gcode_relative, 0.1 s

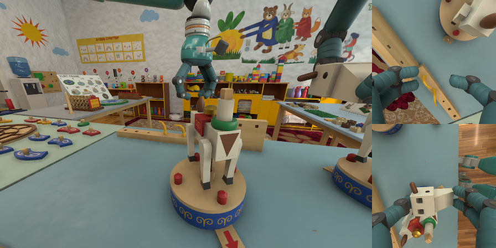R 366 -47 238, 0 0 -100, -99 -14 0, 59, tips 0 -39 146, 12 37 147, -12 37 147. L 530 170 183, 0 0 -100, -91 42 0, 43, tips 0 31 129, 12 -29 131, -12 -30 131. Base. Head 25 19. Camera 184 39 238, 86 40 -33, 42 -91 0

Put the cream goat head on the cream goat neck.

T1 G91 G1 X-1.0 Y24.9 Z4.9 A0.1 B-0.1 C7.6 S43.8
T2 G91 G1 X-0.1 Y0.0 Z-0.4 A0.0 B0.3 C0.3 S43.4
